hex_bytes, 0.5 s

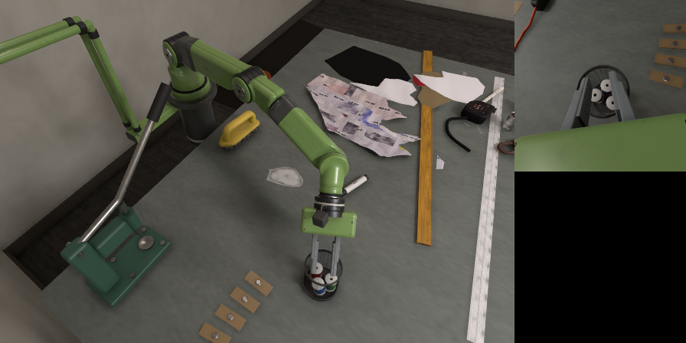R 91 698 295, -13 64 -76, -99 -2 16, 30. Camera 793, -5 76 64, 100 7 0

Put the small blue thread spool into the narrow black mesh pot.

AC39053D47F180681354D
